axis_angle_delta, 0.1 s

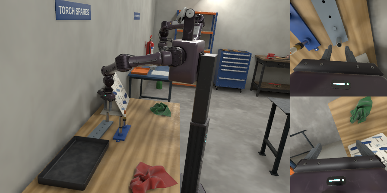R 376 -457 445, 0 0 -100, 0 100 0, 110. L 531 213 120, 0 0 -100, 96 -27 0, 40. Base. Camera -324 1616 775, 36 -88 -32, -92 -39 7

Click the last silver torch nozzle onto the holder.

right position: 0.0 0.0 0.0; rotation: -0.50 0.87 -0.02 0.1
left position: 0.2 0.0 -0.7
